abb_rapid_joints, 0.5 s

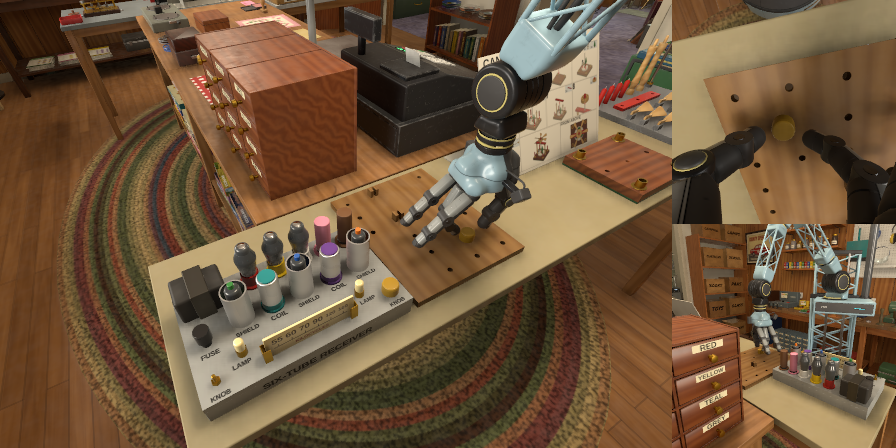R joints 47 37 10 120 -16 24 -73, 501 -345 59, 0 -1 -100, 64 76 0, 41, tips 0 -33 175, 30 125 157, 0 31 178, -30 124 157. Torso joints 506. Camera 398 239 560, 44 -59 -68, -82 -58 -3
MoveAbsJ [46.5,37.2,10.4,119.6,-16.1,24.1,-73.4], vmax, fine, tool0;
g_MoveTo 40.6;
Set_thumb [0.0,-32.8,175.4];
Set_index [30.3,124.7,156.8];
Set_middle [0.0,31.1,177.8];
Set_ring [-30.3,124.4,157.2];
Set_torso [506.0];

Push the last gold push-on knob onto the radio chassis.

MoveAbsJ [45.9,39.1,9.5,119.6,-16.7,22.1,-72.9], vmax, fine, tool0;
g_MoveTo 23.7;
Set_thumb [0.0,-23.1,175.4];
Set_index [30.3,124.9,156.5];
Set_middle [0.0,21.4,177.8];
Set_ring [-30.3,123.9,157.3];
